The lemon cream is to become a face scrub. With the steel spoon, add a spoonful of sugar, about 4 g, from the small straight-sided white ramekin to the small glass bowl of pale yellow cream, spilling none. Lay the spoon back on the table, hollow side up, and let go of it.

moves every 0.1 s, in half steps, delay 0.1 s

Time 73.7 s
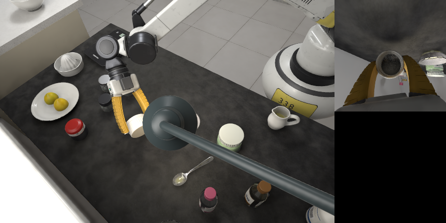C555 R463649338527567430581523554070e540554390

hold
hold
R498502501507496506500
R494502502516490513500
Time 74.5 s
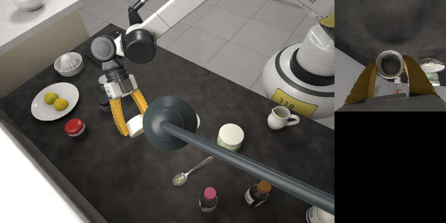C555 R462650339524581447570523568070e543550386

R486506508541466545500
R486506508538466547500
R487506506535464550500
R487506506531464552500
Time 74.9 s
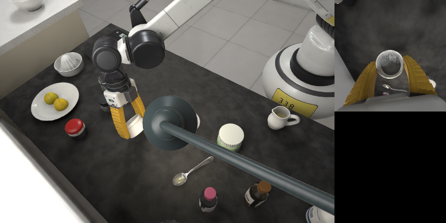C555 R459652340506597477543518588070e550542379

R487506506527466553500
R489508505526466556500
R493508503521466554500
R496510500516468552500
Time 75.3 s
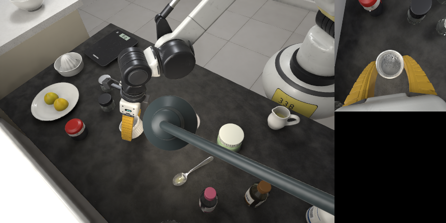C555 R456654341467594495510508599070e560532374

R496514502511474541500
R500518500510482528500
R500524500506490515500
R500524500
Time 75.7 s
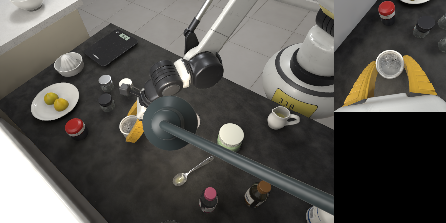C555 R455657341445583495492501600070e561532372

R501516502
R500510500500500500539
hold
R500500500
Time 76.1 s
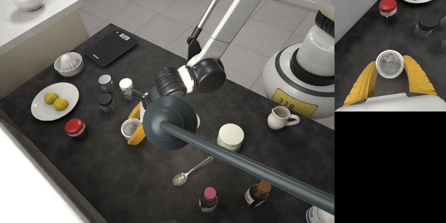C555 R455661341443582495491500600070e559535371

hold
hold
hold
hold
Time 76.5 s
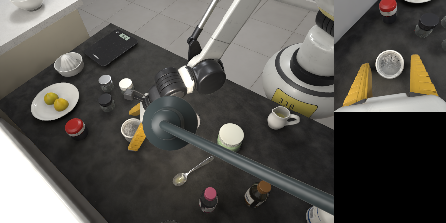C555 R455661341443582495491500600111e559535371

hold
R500488500
R503472501
R510448498
R518432492499498498460
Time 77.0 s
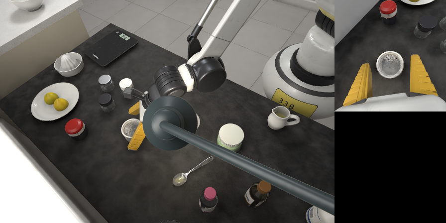C555 R455658341443582495491500600111e561533372

R537428480501494497460
R558438464503488497460
R581458445502482495500
R598478434501478493460
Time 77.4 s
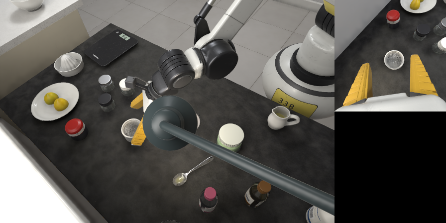C555 R465643336445583493485499599093e575522374

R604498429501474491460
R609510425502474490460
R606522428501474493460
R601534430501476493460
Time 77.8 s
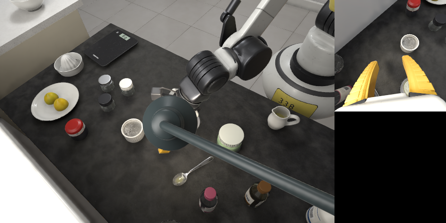C555 R484642323451586486470498595071e583518373

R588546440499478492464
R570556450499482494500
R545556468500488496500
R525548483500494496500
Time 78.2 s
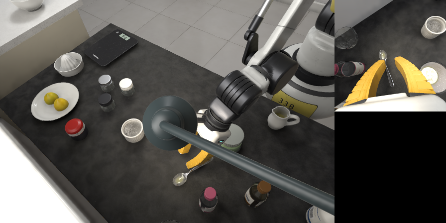C555 R504652309457588479454499589028e583521365

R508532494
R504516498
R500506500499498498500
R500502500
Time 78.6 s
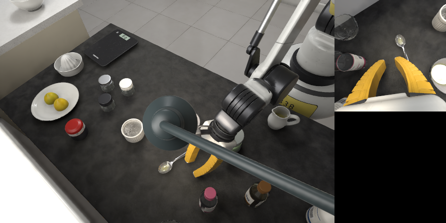C555 R506658308458588478453499588028e581523362

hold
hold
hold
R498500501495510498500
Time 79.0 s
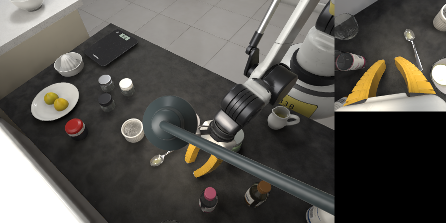C555 R506658308459588478452500588028e581523362

R499500503489524494500
R497500503479544487500
R495498504471560482500
R493498505465574480500
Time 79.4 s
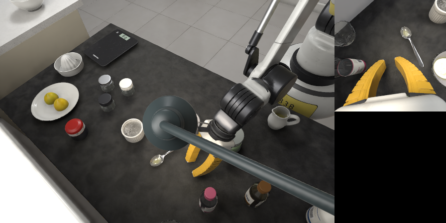C555 R506658308459589477475513596028e580523363

R493498505460584478500
R493500505459588476500
R493500505458586474500
R493498505458586474500
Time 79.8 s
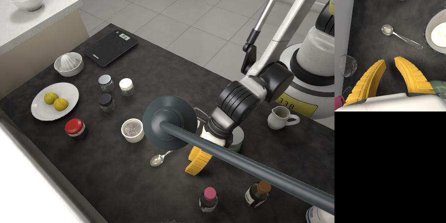C555 R505658309460588477529537588028e580523364

R494498507458588474500
R494498507460588474500
R493498505460586474500
R493498505460588474500
